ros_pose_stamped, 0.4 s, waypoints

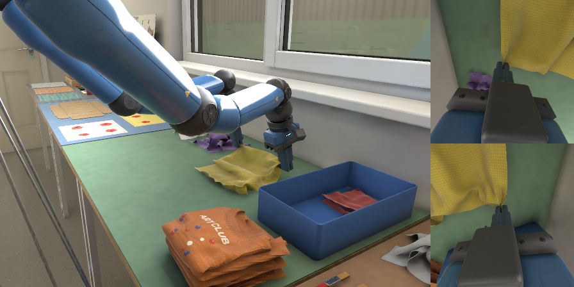R 704 -28 838, 26 0 -97, 97 0 26, 2. L 705 213 838, 27 0 -96, -96 0 -27, 2. Base. Camera 41 -688 1209, 51 80 -32, 84 -54 0
right_pose: {position: {x: 0.7044, y: -0.0280, z: 0.8376}, orientation: {x: 0.702, y: 0.700, z: 0.093, w: 0.093}}
right_gripper: {position: 0.0018}
left_pose: {position: {x: 0.7048, y: 0.2133, z: 0.8382}, orientation: {x: -0.702, y: 0.700, z: -0.095, w: 0.095}}
left_gripper: {position: 0.0024}
base: {forward: 0.0000, left: 0.0000, turn_left: 0.000}

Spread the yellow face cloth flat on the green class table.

right_pose: {position: {x: 0.7070, y: -0.0274, z: 0.8807}, orientation: {x: 0.694, y: 0.698, z: 0.126, w: 0.127}}
right_gripper: {position: 0.0008}
left_pose: {position: {x: 0.7071, y: 0.2128, z: 0.8810}, orientation: {x: -0.696, y: 0.694, z: -0.130, w: 0.128}}
left_gripper: {position: 0.0015}
base: {forward: -0.0001, left: 0.0000, turn_left: 0.000}
